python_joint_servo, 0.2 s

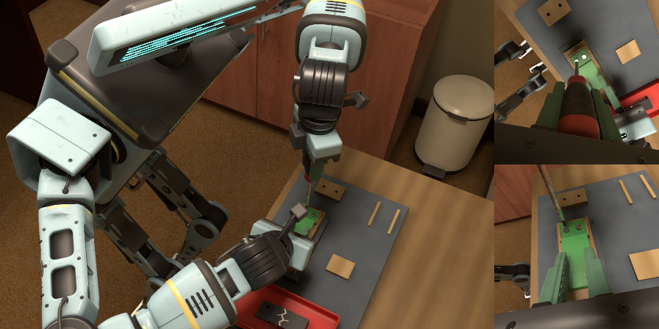R joints 108 55 -77 117 -67 50 -38, 465 -88 931, 2 79 -61, 100 -1 2, 20. L joints 159 6 -104 86 -52 86 117, 455 -30 1057, 0 0 -100, 69 -72 0, 29. Torso joints 342. Base. Camera 652 -632 1821, -31 56 -77, 88 48 0
right.servo_j([1.888, 0.954, -1.337, 2.039, -1.169, 0.878, -0.668])
right.gripper.move(0.020)
left.servo_j([2.776, 0.104, -1.811, 1.492, -0.908, 1.493, 2.045])
left.gripper.move(0.029)
torso.move(0.342)
base.move(0.000, 0.000, 0.000)

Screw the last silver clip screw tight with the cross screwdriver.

right.servo_j([1.888, 0.952, -1.340, 2.039, -1.174, 0.879, -0.665])
left.servo_j([2.774, 0.106, -1.809, 1.491, -0.905, 1.494, 2.044])
left.gripper.move(0.000)
